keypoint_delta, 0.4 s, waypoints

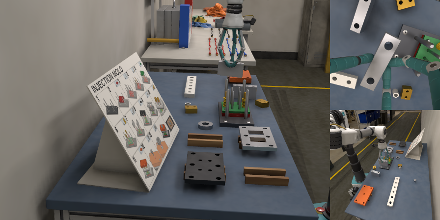R 266 368 1616, -1 100 0, -32 0 -95, 16, tips 0 -28 199, 8 5 197, -3 5 198. Base. Camera 532, 0 33 94, 100 -1 0

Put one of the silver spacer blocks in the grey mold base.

R510476407492499486511499511t500528491i496483495m506478493 B500500500
